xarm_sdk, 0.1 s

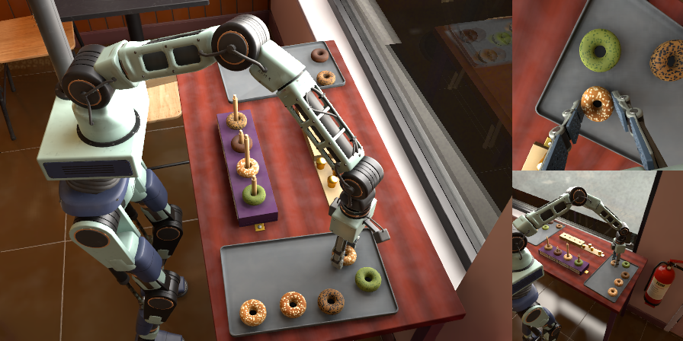R 582 -257 28, 0 0 -100, -62 -79 0, 51. Base. Camera 359 -908 1113, 2 64 -76, 100 -4 -1
arm.set_servo_cartesian([581.7, -257.4, 28.2, -179.9, 0.2, -38.2])
arm.set_gripper_position(312)
base.move(0.0, 0.0, 0.0)

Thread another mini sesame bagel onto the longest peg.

arm.set_servo_cartesian([580.8, -256.4, 48.2, -179.9, 0.2, -38.2])
arm.set_gripper_position(308)
base.move(0.0, -0.2, 0.0)
